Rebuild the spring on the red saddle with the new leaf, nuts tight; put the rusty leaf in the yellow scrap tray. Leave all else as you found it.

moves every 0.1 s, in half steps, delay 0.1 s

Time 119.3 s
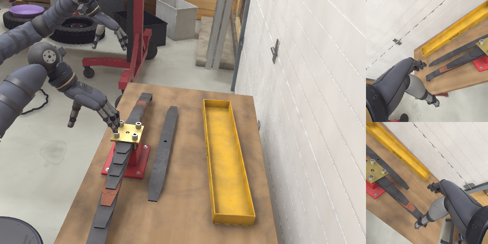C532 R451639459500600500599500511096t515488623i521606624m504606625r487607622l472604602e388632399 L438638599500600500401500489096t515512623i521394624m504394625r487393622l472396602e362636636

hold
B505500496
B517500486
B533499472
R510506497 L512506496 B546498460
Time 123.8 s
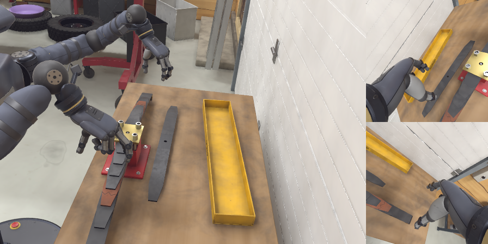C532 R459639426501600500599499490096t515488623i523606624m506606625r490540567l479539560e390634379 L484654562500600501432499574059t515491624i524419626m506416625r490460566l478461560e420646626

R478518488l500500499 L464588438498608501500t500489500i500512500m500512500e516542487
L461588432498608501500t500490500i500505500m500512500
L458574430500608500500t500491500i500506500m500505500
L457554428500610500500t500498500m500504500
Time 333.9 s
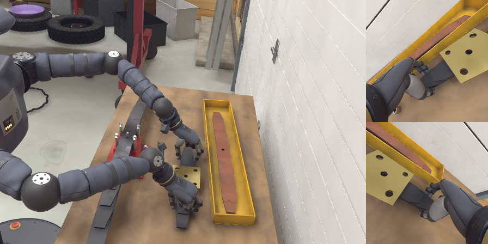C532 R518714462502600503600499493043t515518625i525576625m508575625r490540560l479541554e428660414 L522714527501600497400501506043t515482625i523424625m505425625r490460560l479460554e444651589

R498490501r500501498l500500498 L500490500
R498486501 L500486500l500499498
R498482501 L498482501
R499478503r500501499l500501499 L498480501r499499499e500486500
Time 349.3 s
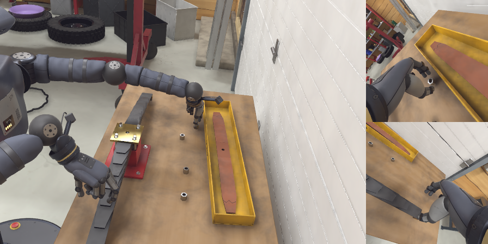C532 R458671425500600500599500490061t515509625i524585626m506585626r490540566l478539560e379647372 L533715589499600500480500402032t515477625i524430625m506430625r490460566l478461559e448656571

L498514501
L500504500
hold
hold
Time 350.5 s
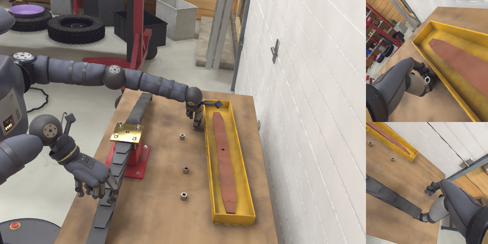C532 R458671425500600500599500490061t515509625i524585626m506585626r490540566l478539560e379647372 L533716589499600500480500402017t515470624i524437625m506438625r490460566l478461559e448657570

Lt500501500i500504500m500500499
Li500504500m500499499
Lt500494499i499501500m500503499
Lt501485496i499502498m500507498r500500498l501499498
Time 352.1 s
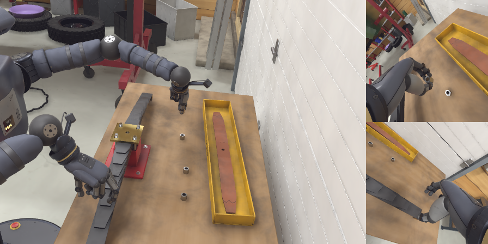C532 R458671425500600500599500490061t515509625i524585626m506585626r490540566l478539560e379647372 L510686572501600500500500400011t515466624i524438625m506441625r490459557l478458551e441631589

L399448425499474503500i498510497r499499499e477418485
L399470424499474503500e478424475
L399486425499474503500e481436471
L398496426499472503500e482448469
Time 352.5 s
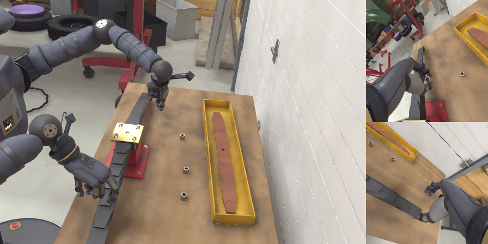C532 R458671425500600500599500490061t515509625i524585626m506585626r490540566l478539560e379647372 L489678556501600500518500402011t515466624i524438625m506441625r490458556l478458551e436616585

L400500427499472503500e482448460
L400502427499474503500e477444451
L408500430499476503500e476444447
L417500439499478503500e464436433
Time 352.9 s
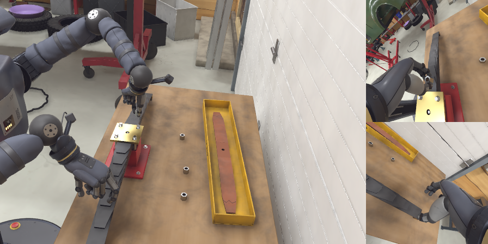C532 R458671425500600500599500490061t515509625i524585626m506585626r490540566l478539560e379647372 L468678542501600500536500407011t515466624i524438625m506441625r490458556l478458551e432604576

L441504454498484501500e460438430
L462506470498488501500e466456441
L481508485e483478466
L493508495e495494487
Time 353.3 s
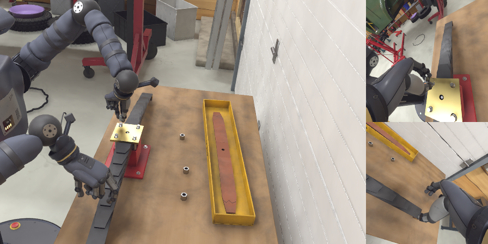C532 R458671425500600500599500490061t515509625i524585626m506585626r490540566l478539560e379647372 L459679535500600500544500410011t515466624i524438625m506441625r490458556l478458551e425595565

L500506500e501500497
hold
hold
hold
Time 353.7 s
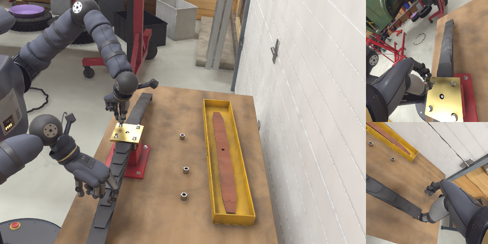C532 R458671425500600500600500490061t515509625i524585626m506585626r490540566l478539560e379647372 L458680535500600500544500410011t515466624i524438625m506441625r490458556l478458551e425595564

hold
L499500498
L499500494
hold
L499502498t500484495r500499499
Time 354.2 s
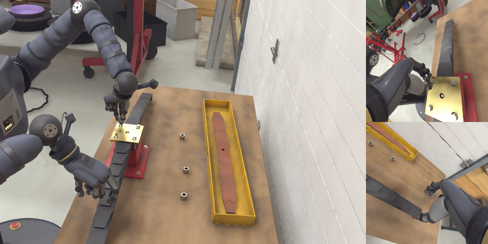C532 R458671425500600500599500490061t515509625i524585626m506585626r490540566l478539560e379647372 L458680534500600500544500410011t515466624i524438625m506441625r490458556l478458551e425595564

L498506501
L499510503e499500494
L500510500e498500492
L500508500e499500494
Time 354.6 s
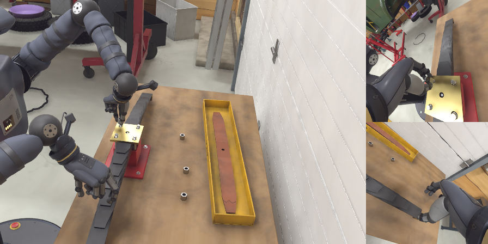C532 R458671425500600500599500490061t515509625i524585626m506585626r490540566l478539560e379647372 L458682534500600500544500410011t514466624i524439625m506441625r490457556l478458551e425595563

L499508498
L499508498
hold
L500500500t503485495i498511496
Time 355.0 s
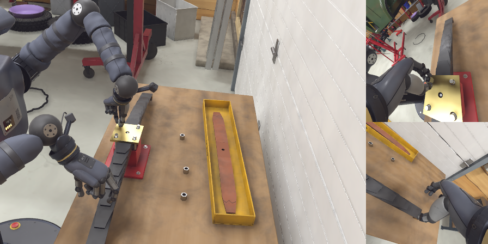C532 R458671425500600500599500490061t515509625i524585626m506585626r490540566l478539560e379647372 L458683534500600500544500410010t513466624i524438625m506442624r490457556l478458551e426595562

Lt503488496i498509497m500506498
Lt503491497i498508497m500505498
L500500500500502500500
L500500500500510500500e503504510
L500500500500524500500t502489497e509510522
L500500500500544500500e514514536
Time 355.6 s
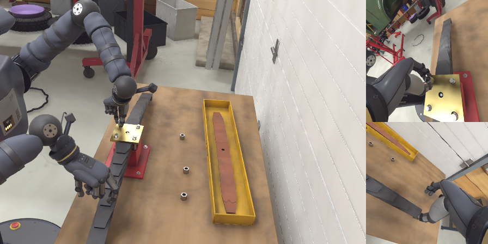C532 R458671425500600500599500490061t515509625i524585626m506585626r490540566l478539560e379647372 L458683534500600500537500407011t515467624i523438625m506443624r490457556l478458551e426596564

L500500500500562500500t502487496i499509497e515518546
L501500502500586500500m500505498
L501500502500606500500t502485495i499510497m500506498
L503500501499616498500t503484495i499510497
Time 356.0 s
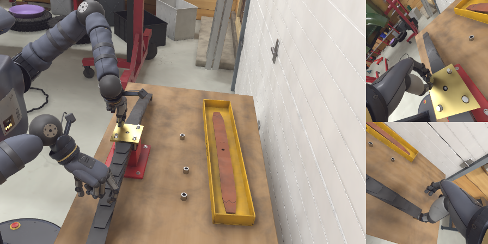C532 R458671425500600500600500490061t515509625i524585626m506585626r490540566l478539560e379647372 L458683534499600500477500403011t514466624i523438625m506443624r490457556l478458551e427597574

L503500501498618501500m500506497
L503500501500620500500i498511496
L502500499500620500500e467520608
L502500499500618500500
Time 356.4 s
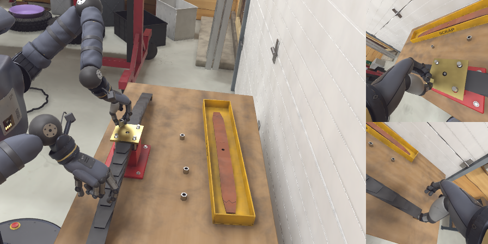C532 R458671425500600500600500490061t515509625i524585626m506585626r490540566l478539560e379647372 L458683535499600500411499455011t514466624i524439625m506443624r490457556l478458551e421599594

L501500497500616500500e469570634
L501500497499610498500
L502500499497600499500
L501500497500592500500
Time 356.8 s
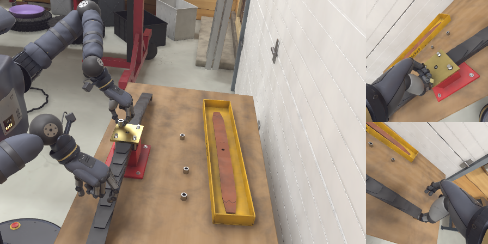C532 R458670426500600500600500490061t515509625i524585626m506585626r490540566l478539560e379647372 L459683535500600501405499533011t514466624i523439625m506443624r490457556l478458551e414614618

L501500497500584500500e474540547
L501500497500578500500e488542533
L501500497500578500500e505564527
L501500497500580500500e521582519
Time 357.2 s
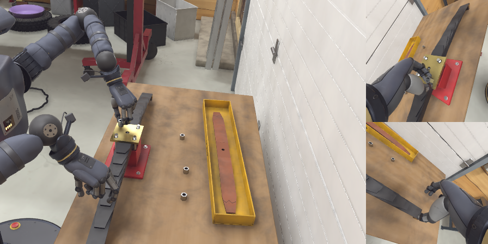C532 R458671425500600500599500490061t515509625i524585626m506585626r490540566l478539560e379647372 L459683535500600501440499580011t514467624i523439625m506443624r490457556l478458551e412624626

L499500498500582500500e529584508
L499500498500588500500e540582491
L499500498500600500500e550570475
L499500498500608500500
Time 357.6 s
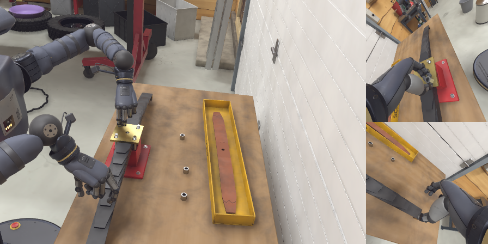C532 R458670425500600500599500490061t515509625i524585626m506585626r490540566l478539560e379647372 L459683534501600501510499599011t514467624i523439625m506443624r490457556l478458551e420641624

L499500498500614500500
L499500498500618500500e568510423
L499500498500620500500e566498413
L499500498500620500500e558488410
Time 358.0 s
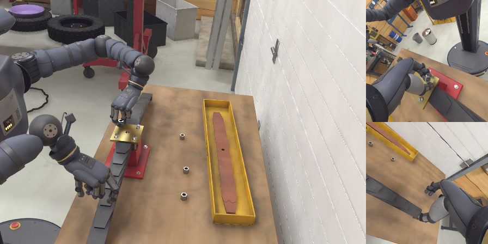C532 R458671425500600500599500490061t515509625i524585626m506585626r490540566l478539560e379647372 L459684534501600500575500566011t515467624i523439625m506443624r490457556l478458551e433644609

L497500499500620500500
L497500499502620499500e539470413
L499500498502620499500e523428417
L499500498501620497500e506398423
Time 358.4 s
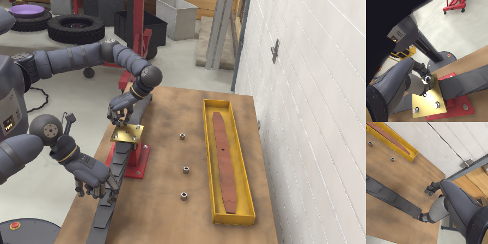C532 R458671425500600500600500490061t515509625i524585626m506585626r490540566l478539560e379647372 L459684533500600499597500474010t516466624i524438625m506444624r490457556l478458551e442637591

L498500501501618497500e492398432
L499500503502608499500e490426449
L501500502502586499500e488450468
L501500502501558497500m500504498
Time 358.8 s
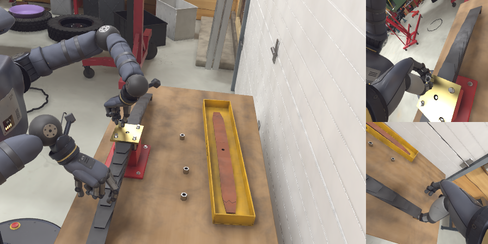C532 R458671425500600500599500490061t515509625i524585626m506585626r490540566l478539560e379647372 L458684533498600499561500421010t516466624i524438625m506444624r490457556l478458551e440621581

L501500502501528497500
hold
hold
L504500503499494498500t500491497i499507498m500503499
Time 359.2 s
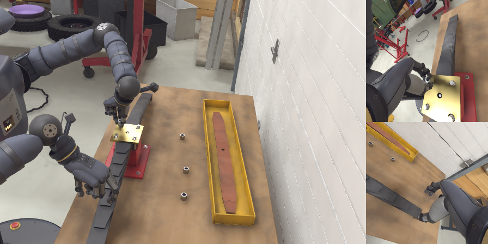C532 R458671425500600500599500490061t515509625i524585626m506585626r490540566l478539560e379647372 L458684534499600500550500414010t516466624i524438625m506443624r490457556l478458551e440620580

L504500504499490498500t500498500i500501500m500501500e498494501
L504500504499482498500t500501500i500499500m500499500
L504500503502472499500t501502500i500497500m500498500
L504502503502456499500t501503500i500496500m500497500
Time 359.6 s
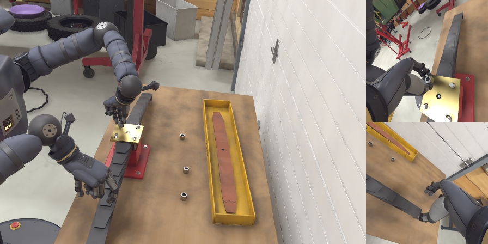C532 R458671425500600500599500490061t515509625i524585626m506585626r490540566l478539560e379647372 L458683534500600500564500423015t515469624i524436625m506441624r490457556l478458551e440620580

L504502503500438500500t501506500i500495500m500493500r500501501l500501501e498504514
L502500504499412498500t500505500i500498500m500492500r500501502l500500503
L499498503499392498500m500493501r500502506l500501504e489504544
L499500503498384501500m500497501r500501504l501503504e482502556
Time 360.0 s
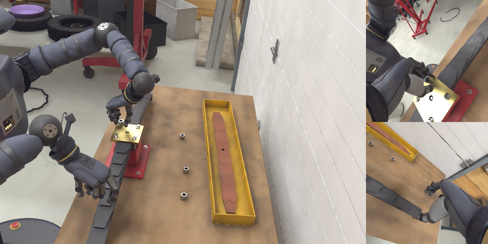C532 R458671425500600500599500490061t515509625i524585626m506585626r490540566l478539560e379647372 L459684534501600500595499469026t515473624i524433625m506433625r490459558l478459554e439621586

L501500502498382501500l501502505
L499500503500382500500r500502503e472534595
L499498503500382500500r500502503
L499500503498382501500r500501503l501500502e450532601
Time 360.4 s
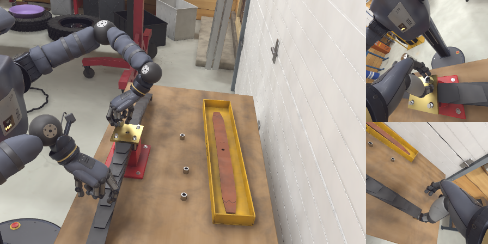C532 R458671425500600500599500490061t515509625i524585626m506585626r490540566l478539560e379647372 L459684534501600501585499553026t515474624i524433625m506432625r490461563l478461558e433625603

L498498501497382499500
L496500500499382498500r500499501
L497498499499384498500r500499501e426478567
L497498499499396498500r500499501
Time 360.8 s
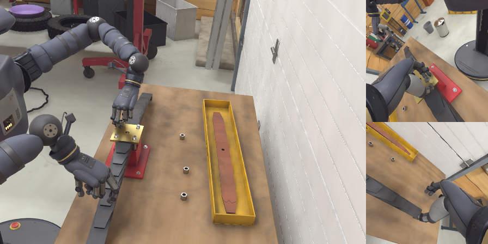C532 R458671425500600500599500490061t515509625i524585626m506585626r490540566l478539560e379647372 L459684535500600501515499599026t515474624i524433625m506432625r490460565l479461560e419625620

L497498499499406498500e445454524
L497500499499416498500r500500501
L497498499499426498500e461432490
L499498498498434501500
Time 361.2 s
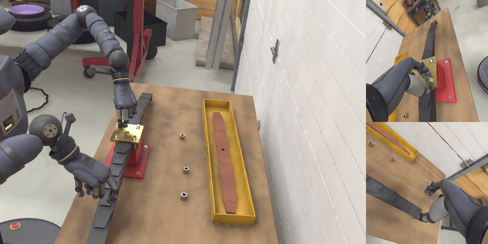C532 R458671425500600500599500490061t515509625i524585626m506585626r490540566l478539560e379647372 L458684535501600501455500589026t515474624i524433625m506432625r490460566l479461560e409614622

L499498498498438501500e480434465
L499500498501436502500e493458472
L499500498501434502500e510490484
L500500500500432500500e524512490
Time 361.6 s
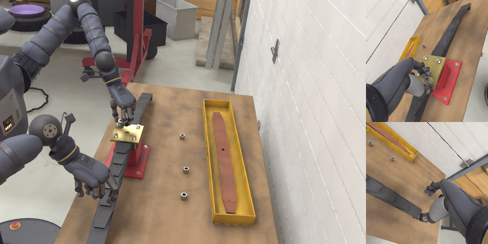C532 R458671425500600500599500490061t515509625i524585626m506585626r490540566l478539560e379647372 L458683534499600501420499560026t515474624i524433625m506432625r490460566l479461560e408606617

L503500501499428498500e537520485
L502500499500410500500e555516463
L501500497500392500500
L501500497500384500500
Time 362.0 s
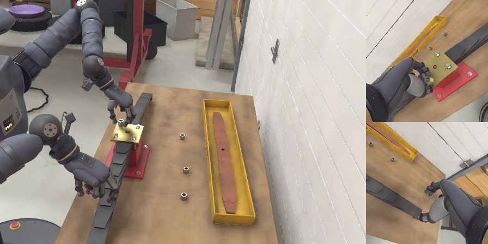C532 R458671425500600500599500490061t515509625i524585626m506585626r490540566l478539560e379647372 L458684535499600500400499500026t515474624i524433625m506432625r490460566l479461560e417607609

L501498497502382499500e546454378
L499500498501380502500
L500500500501380502500e534482391
L500500500501380502500
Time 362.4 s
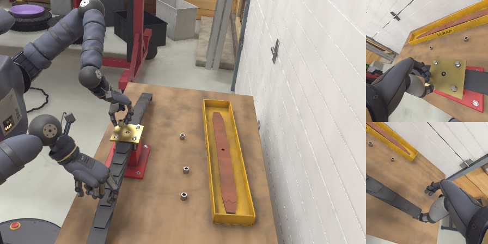C532 R458671425500600500599500490061t515509625i524585626m506585626r490540566l478539560e379647372 L458683534500600500435499424026t515474624i524433625m506432625r490460566l479461560e426601586

L500500500501380502500e519496419
L500500500500382500500
L500500500500386500500e512504449
L500502500501408502500e490478440
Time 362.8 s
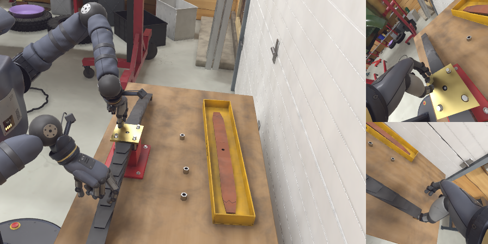C532 R458671425500600500599500490061t515509625i524585626m506585626r490540566l478539560e379647372 L458683534499600499516500401026t515474624i524433625m506432625r490460566l479461560e430601572

L502500499500436500500e470458432
L499496498499466498500e475470455
hold
hold
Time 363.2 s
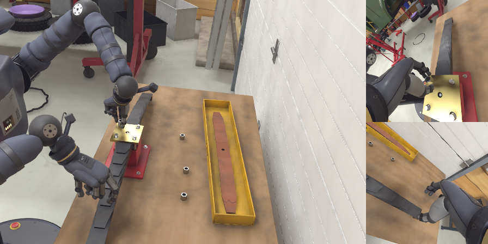C532 R457671425500600500599500490061t515509625i524585626m506585626r490540566l478539560e379647372 L458683534500600500545500411026t515474624i524433625m506432625r490460566l479461560e426595562

L502502504
hold
hold
L499500498500506500500t500495500i500504500m500505500
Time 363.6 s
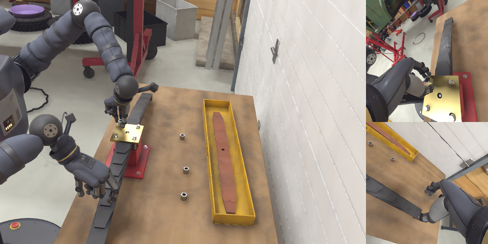C532 R458671425500600500599500490061t515509625i524585626m506585626r490540566l478539560e379647372 L459683534500600499545499410026t515474624i524433625m506432625r490460566l479461560e426595563

L500500500500510500500e504504507
L501500502500512500500t500495500i500504500m500505500e506506512
L499500503500510500500t500496500i500505500m500505500
L500500500500510500500t500496500i500505500m501500500e506508512
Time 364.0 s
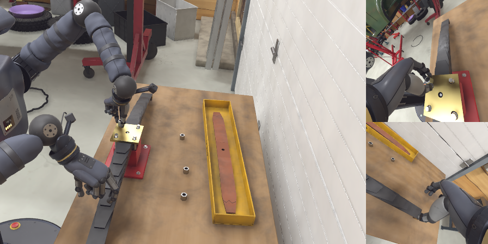C532 R458670425500600500600500490061t515509625i524585626m506585626r490540566l478539560e379647372 L459683534500600499538500407016t515469625i524437625m506438626r490460566l479461560e427596564

L499500498500514500500t499500500i500505500m500499500e509512518
L500500500500524500500t500493498i499503499m500504498r500500499l500500499e508512521
L500500500500540500500t501487496i498506498m499509497r500500497l500500497e505506522
L497500499500568500500t501486495i498505497e503508537
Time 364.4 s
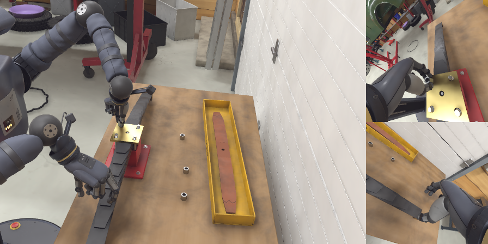C532 R458671425500600500599500490061t515509625i524585626m506585626r490540566l478539560e379647372 L459683534500600500520500402013t516467624i524440625m506438625r490460565l479461559e428598569

L497500499500594500500t501486495i499506498m500508497r500500497l501500497
L498500501500608500500t499486495i499507498m500508497r500500497l501499497
L498498501500612500500t498484495i499508498m500509497
L498500501500612500500t498482494i499508497m500510496r500500497l500500498e474496578
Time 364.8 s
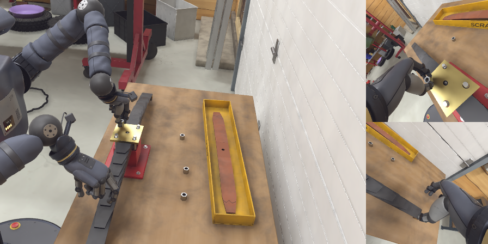C532 R458671425500600500599500490061t515509625i524585626m506585626r490540566l478539560e379647372 L458683534499600500448500414011t517466624i524440625m506439625r490460561l479460555e426598580

L498500501500612500500i498509497r500499497l500500498
L499500503500612500500t499481493l500500498e467520607
L499500503498612501500i498508497r500499498l500499498
L498500501498610501500e468572628
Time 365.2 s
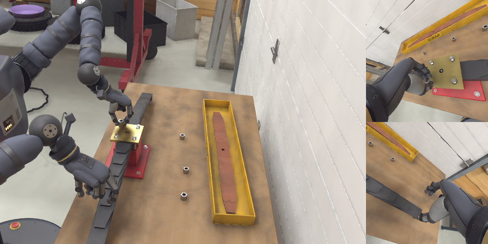C532 R458671425500600500599500490061t515509625i524585626m506585626r490540566l478539560e379647372 L458684534499600501402499480011t517466624i523440625m506439625r490459558l479460553e419602601

L499500503497608499500
L499500503497600499500t499482493m499511495r499499499l500499499
L501500502500590500500
L501500502500582500500e477540543
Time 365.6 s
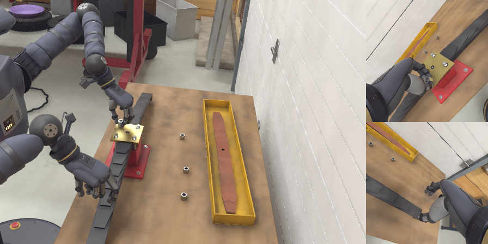C532 R458671425500600500599500490061t515509625i524585626m506585626r490540566l478539560e379647372 L458684534500600501414499551011t517466624i523440625m505439625r490459557l478459551e412617621

L503500501498578501500t498482493r500498499e492552533
L503500501498578501500e507570528
L503500501500580500500e520580517
L503500501500584500500e530578503
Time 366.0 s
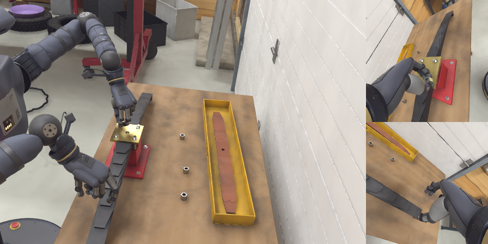C532 R458671425500600500599500490061t515509625i524585626m506585626r490540566l478539560e379647372 L458684534500600501456499590011t517466624i523441625m505440625r490457556l478458551e413630627

L503500501500590500500e539570489
L503500501500598500500
L503500501500606500500
L504500498501612502500t497482494
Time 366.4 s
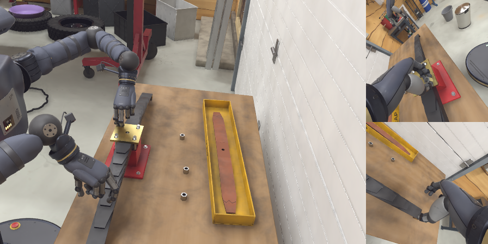C532 R458670425500600500600500490061t515509625i524585626m506585626r490540566l478539560e379647372 L458684535501600500524499597011t517466624i523441625m505440625r490457556l478458551e422641622

L504500498501614502500e568506423
L502500499501614502500
L501500497503614501500e557490413
L501500497503614501500
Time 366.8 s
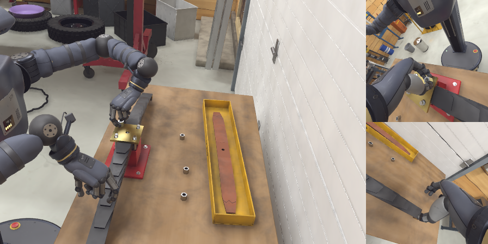C532 R458671425500600500599500490061t515509625i524585626m506585626r490540566l478539560e379647372 L459684535501600499587500549011t516466624i523441625m505440625r490457556l478458551e435642606

L500500496502614499500e540476415
L500500496502614499500e527448417
L500500496502614499500e513418419
L499498494504614500500t496482493i499507498e501412426
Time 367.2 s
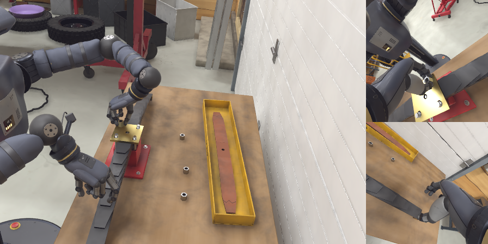C532 R458671425500600500599500490061t515509625i524585626m506585626r490540566l478539560e379647372 L459684535501600498595499469011t516466624i523441625m505440625r490457556l478458551e441632590

L498498496504610500500e493418437
L498498496503592501500e490444458
L496498497502568499500
L497498499502538499500
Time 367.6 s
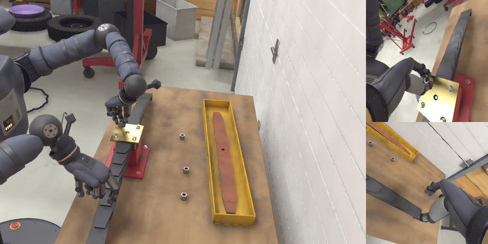C532 R458671425500600500599500490061t515509625i524585626m506585626r490540566l478539560e379647372 L459684534499600498556499417011t516466624i524441625m505439625r490457556l478458551e440621581

L497498499502516499500
hold
hold
L497498499502494499500t498490497i499504499m500506498
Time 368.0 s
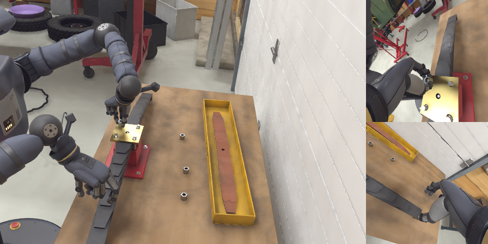C532 R458671425500600500599500490061t515509625i524585626m506585626r490540566l478539560e379647372 L459684534499600498550499413011t516466624i524441625m505439625r490457556l478458551e440621581

L497498499502488499500t500499500i500501500m500501500
L497498499502482499500t500501500i500499500m500499500
L497500499502474499500t500502500i500497500m500498500e499496498
L499500498502456499500t500503500i500496500m500497500
